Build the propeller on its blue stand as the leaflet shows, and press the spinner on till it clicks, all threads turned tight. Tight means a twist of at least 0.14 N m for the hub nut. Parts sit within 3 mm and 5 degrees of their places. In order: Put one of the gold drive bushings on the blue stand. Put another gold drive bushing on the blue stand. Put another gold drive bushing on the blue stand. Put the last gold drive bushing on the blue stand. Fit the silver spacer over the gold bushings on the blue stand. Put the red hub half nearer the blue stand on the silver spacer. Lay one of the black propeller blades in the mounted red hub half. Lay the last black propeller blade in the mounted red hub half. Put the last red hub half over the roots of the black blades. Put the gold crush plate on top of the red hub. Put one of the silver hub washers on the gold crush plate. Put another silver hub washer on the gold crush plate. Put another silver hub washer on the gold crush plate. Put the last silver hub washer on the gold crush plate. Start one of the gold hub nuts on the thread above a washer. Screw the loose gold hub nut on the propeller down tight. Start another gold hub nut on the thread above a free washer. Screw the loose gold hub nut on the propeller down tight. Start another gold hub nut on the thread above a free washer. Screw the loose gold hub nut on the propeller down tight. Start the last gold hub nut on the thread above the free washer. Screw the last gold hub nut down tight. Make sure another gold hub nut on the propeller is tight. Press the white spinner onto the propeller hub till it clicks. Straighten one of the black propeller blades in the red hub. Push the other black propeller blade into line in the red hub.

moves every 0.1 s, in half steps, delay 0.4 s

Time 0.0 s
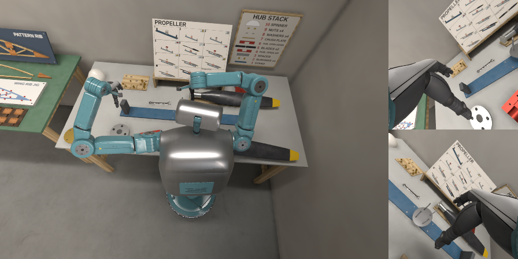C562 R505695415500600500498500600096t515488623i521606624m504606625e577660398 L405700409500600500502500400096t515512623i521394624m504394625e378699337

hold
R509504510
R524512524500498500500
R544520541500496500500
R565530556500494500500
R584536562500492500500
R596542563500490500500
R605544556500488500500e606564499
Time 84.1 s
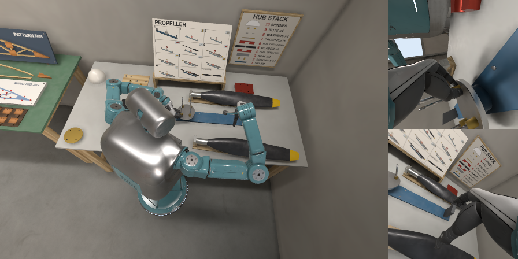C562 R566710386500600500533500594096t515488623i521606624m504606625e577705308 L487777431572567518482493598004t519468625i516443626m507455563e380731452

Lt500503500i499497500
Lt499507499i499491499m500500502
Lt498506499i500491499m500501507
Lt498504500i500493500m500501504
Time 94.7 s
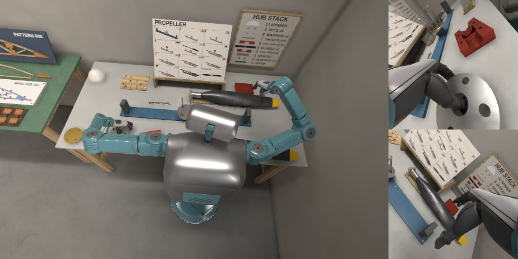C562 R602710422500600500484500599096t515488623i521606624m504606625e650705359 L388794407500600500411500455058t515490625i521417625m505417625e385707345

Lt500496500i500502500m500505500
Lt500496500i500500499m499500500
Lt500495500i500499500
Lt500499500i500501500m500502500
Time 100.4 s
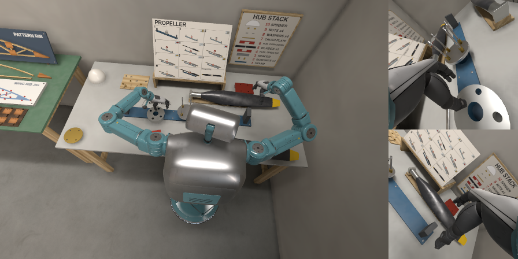C562 R602710422500600500484500599096t515488623i521606624m504606625e650705359 L451776443501600500404501471063t515493624i522414625m504415626e394715377

hold
hold
L500512500
L500532500
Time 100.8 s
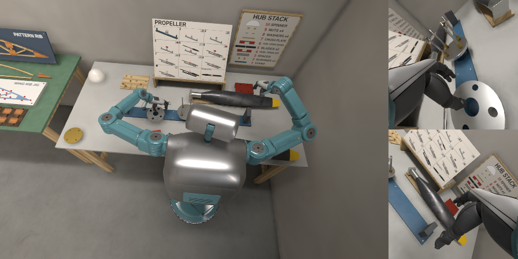C562 R602710422500600500484500599096t515488623i521606624m504606625e650705359 L450778443500600500405500470063t515492625i522414625m504415626e394716376

L500548500e504506505
L500552500
L498546501
L500536500
L500520500
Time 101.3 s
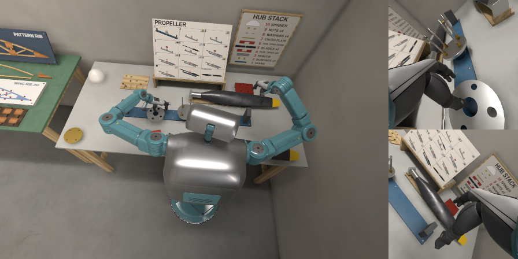C562 R602710422500600500484500599096t515488623i521606624m504606625e650705359 L450781443500600500405500470063t515492625i522414625m504415626e394717377

hold
hold
Lt500502500m500501500
Lt500498500i500505500m500505500
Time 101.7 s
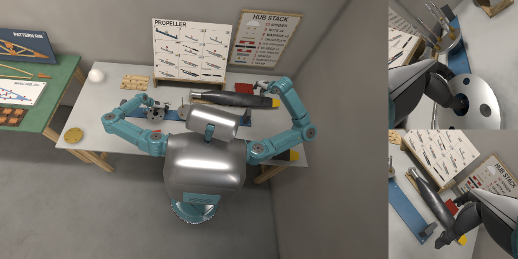C562 R602710422500600500484500599096t515488623i521606624m504606625e650705359 L450791443500600500405500470063t515492625i522414625m504415626e396719379

hold
Li500505500m500505500
Lt500498500i500505500m500505500
Lt500498500i500505500m500506500
Li500505500m500506500
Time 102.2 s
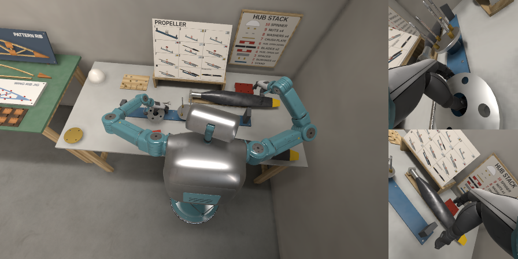C562 R602710422500600500484500599096t515488623i521606624m504606625e650705359 L450792443500600500405500470060t515492625i521417625m504417626e396720379

Lt500497500i500505500m500506500
Li500502500m500501500
Lt500496499i499500500
Lt500495499i500499500
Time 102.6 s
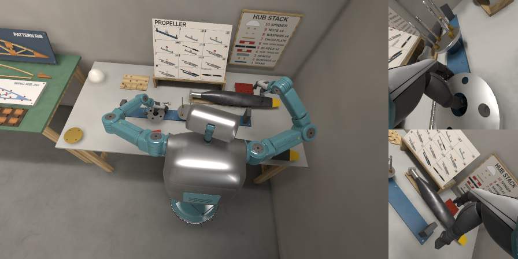C562 R602710422500600500484500599096t515488623i521606624m504606625e650705359 L450792443500600500405500470051t515489625i521423625m504424626e396720379

Lt500495500
Lt500495500
Lt500495500
Lt500499500i500501500m500502499
Lt501486497i499511498m501507498
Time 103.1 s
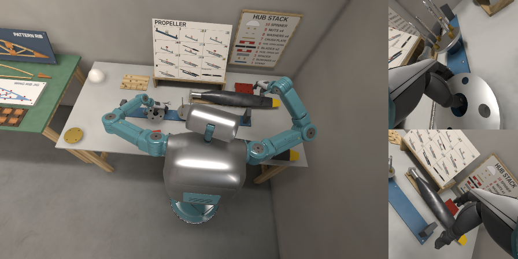C562 R602710422500600500484500599096t515488623i521606624m504606625e650705359 L450792443500600500405500470045t515484624i521424626m504424626e396720379

Lt502473493i499520496m501512497
Lt503465488i499524493m501514495
Lm500514496
Lt503465488i499524493m500515496
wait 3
L500484500
L500470500
L501460502
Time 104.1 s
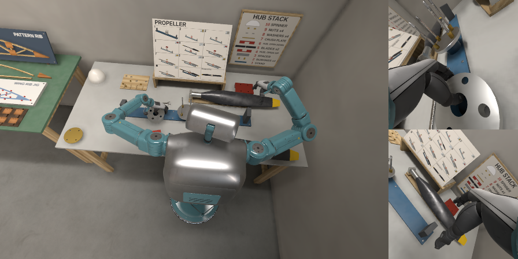C562 R602710422500600500484500599096t515488623i521606624m504606625e650705359 L450792443500600500405500470039t515479624i521426625m504426626e396720379

L500458500
L501464502
hold
L502492499
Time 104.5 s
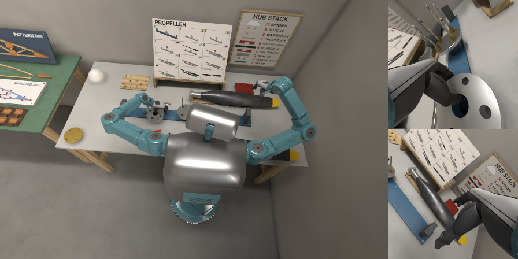C562 R602710423500600500484500599096t515488623i521606624m504606625e650705359 L450789442500600500405500470039t515480625i521426625m504426626e395719378

hold
L500492500
L500474500499500504500
L500452500
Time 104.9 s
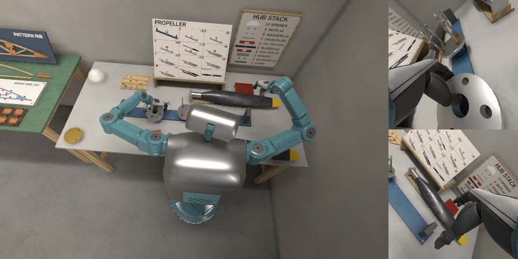C562 R602710423500600500484500599096t515488623i521606624m504606625e650705359 L450784443501600500405501470039t515480625i521426625m504426626e394717377

L504428499499502504500
L508414500499506502500
L517406501499508502500
L526406503499510502500
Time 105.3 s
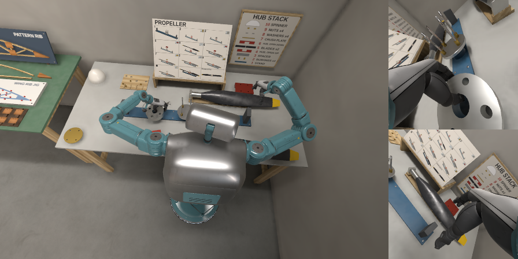C562 R602710423500600500484500599096t515488623i521606624m504606625e650705359 L450781443500600500405500470039t515480625i521426625m504426626e394717377

L541410504499512502500t503463487m501513496e515476529
L552416505499514502500e522476537
L562422504499514502500e528480544
L571432506499514502500e536482552
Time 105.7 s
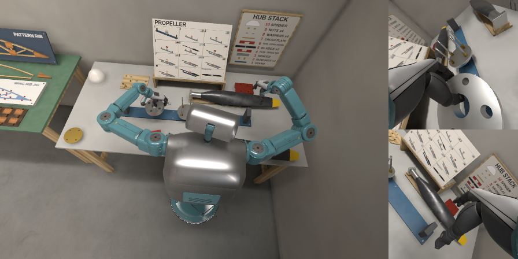C562 R602710423500600500484500599096t515488623i521606624m504606625e650705359 L452764443500600500403500474039t516480625i521427625m504427626e394713377

L578442508499516502500e541482552
L584450508499516502500e548482555
L588460507501516504500e554484555
L590468506501514504500e560484555
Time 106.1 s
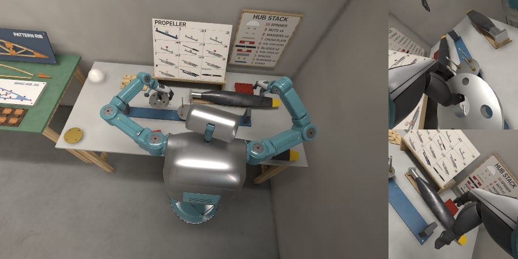C562 R602710423500600500484500599096t515488623i521606624m504606625e650705359 L464747444500600500401500484039t516480625i521427625m504426626e398708384

L592476508501514502500e564486552
L594484507501512502500e569488550
L590498508501512502500e567494542
L581512507501510502500e563500535
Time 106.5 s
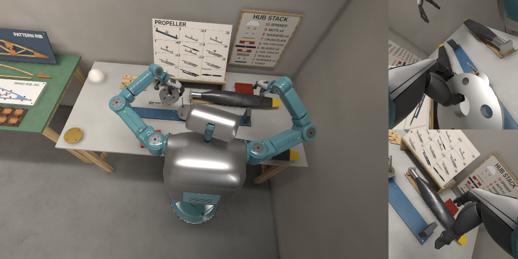C562 R602710423500600500484500599096t515488623i521606624m504606625e650705359 L482738446499600500400499496039t516480625i521427625m504426626e408705397

L557526504501506502500e542508521
L530530501501504502500t501463487i500522494e522512510
L510518499e507506502
hold
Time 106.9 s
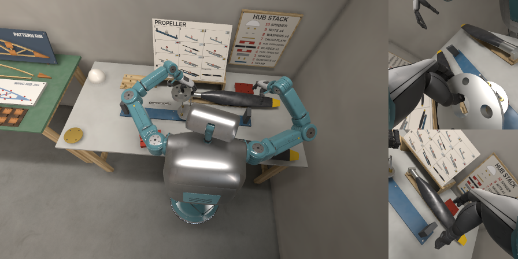C562 R602710423500600500484500599096t515488623i521606624m504606625e650705359 L501738448499600500400499505039t516480625i521427625m504426626e423703407

hold
L499494498501500504500
L499494496
L500496479504498507500
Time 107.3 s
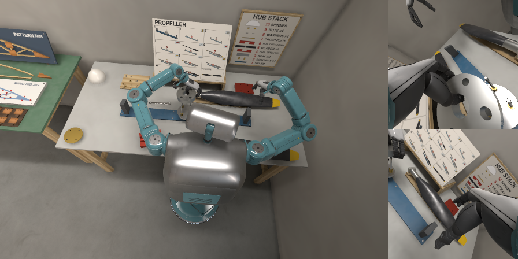C562 R602710423500600500484500599096t515488623i521606624m504606625e650705359 L507743448499600499400500508039t515480625i522427625m504426626e429706410

L501500460505498511500
L500510452506498513500t505463487
L500524458505498511500
L501540477504498507500
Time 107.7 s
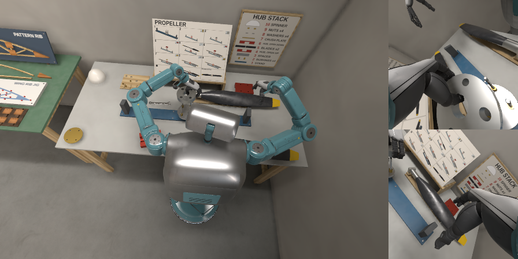C562 R602710423500600500484500599096t515488623i521606624m504606625e650705359 L507743448499600500400499508039t514480625i522427625m504426626e429706410

L500550494e495518497
L499554498e498520499
L499554498e499522498
L499554498e502522499
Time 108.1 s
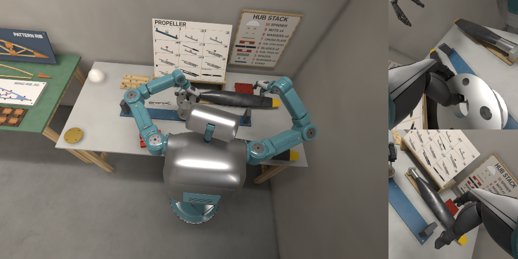C562 R602710422500600500484500599096t515488623i521606624m504606625e650705359 L507747439493600504400492506039t515480625i522427625m504426626e425706409

L500550500e502522499
L502542499e504518501
L502530499e504512501
L502514499e504504501
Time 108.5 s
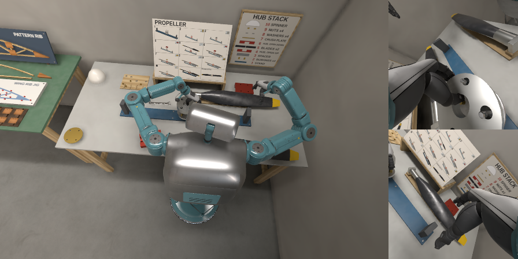C562 R602710423500600500484500599096t515488623i521606624m504606625e650705359 L507761439492600504400492505039t516480625i522427625m504426626e424711408

L500504500e502498501
L499496502e501496502
L496496501e498496501
L497498497e498496499
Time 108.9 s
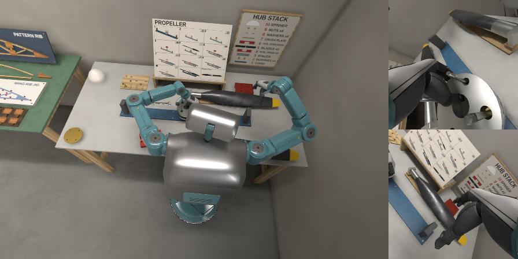C562 R602710423500600500484500599096t515488623i521606624m504606625e650705359 L507771439492600504400492506039t516480625i522427625m504426626e424716408

L500498494499502504500e500498500
L503498495e502498501
L505498496e502498501
L504498501501498502500e502496501
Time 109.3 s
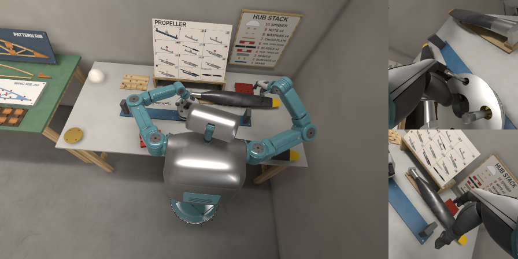C562 R602710423500600500484500599096t515488623i521606624m504606625e650705359 L507771439492600504400492505039t516480625i522427625m504426626e424716407

L503498503e502496501
L501498504e500498500
L499498502e498498501
L498498499e498496501
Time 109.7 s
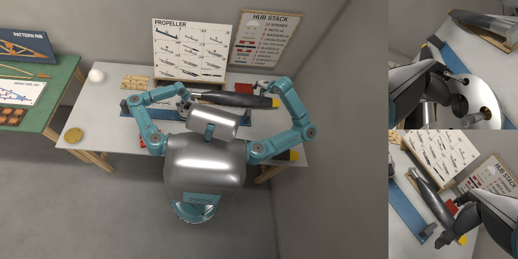C562 R602710423500600500484500599096t515488623i521606624m504606625e650705359 L507771438491600504401491506039t515480625i522427625m504426626e425716408

Le498498499
L499500498
Lt505463487i498522494
hold
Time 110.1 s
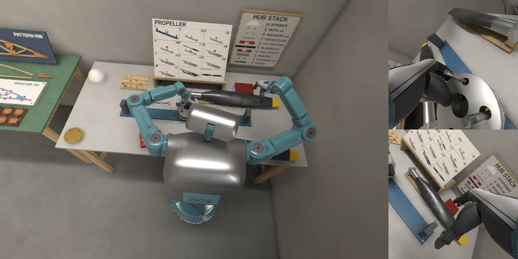C562 R602710422500600500484500599096t515488623i521606624m504606625e650705359 L507772439491600504401491505039t515480625i522427625m504426626e425716408

hold
hold
hold
hold
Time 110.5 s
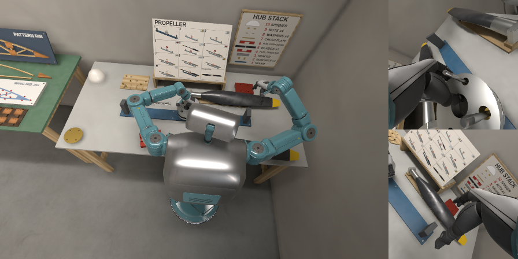C562 R602710422500600500484500599096t515488623i521606624m504606625e650705359 L507772439491599505401491505039t515480625i522426625m504426626e425716408

L500498500
L498498501500498500500
hold
L498498499500500500500
L496498495500504500500
L498498494500504500500
L501498496
L504498499500496500500
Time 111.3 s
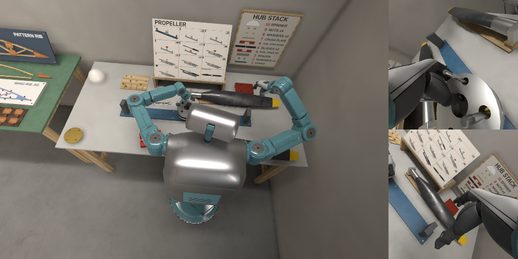C562 R602710422500600500484500599096t515488623i521606624m504606625e650705359 L507772439491599504401490505039t515480624i522426625m504426626e425716408

L504498501500494500500
L505498503
L503498503500502500500
L501498502500506500500
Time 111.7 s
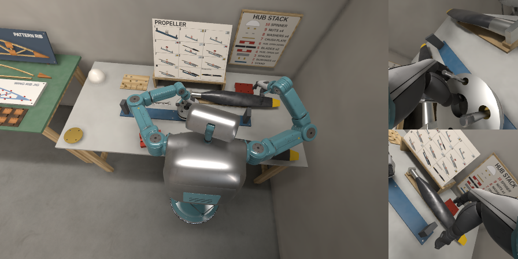C562 R602710423500600500484500599096t515488623i521606624m504606625e650705359 L507772438491599505401490507039t515480624i522426625m504426626e425716408

L496498501
L496498501500498500500
L496498499500494500500
L495498497
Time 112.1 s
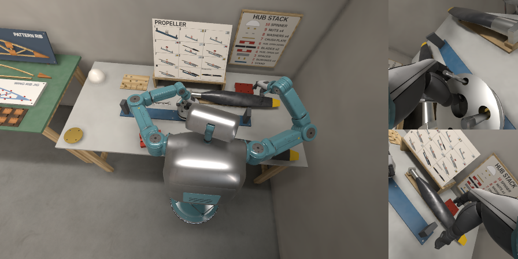C562 R602710422500600500484500599096t515488623i521606624m504606625e650705359 L508772439490599504401490505039t515480624i522426625m504426626e426717408

L496498495
L500498494500502500500
L502498493500506500500
L503498497500502500500e500498500
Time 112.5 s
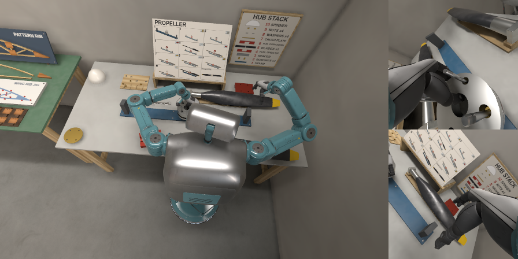C562 R602710422500600500484500599096t515488623i521606624m504606625e650705359 L507772439490599504401490506039t516480624i522426625m504426626e425717408

L504498501500496500500e500498500
L502498501e498496501
L499498502500500500500e495500497
Lt506463487e495498497
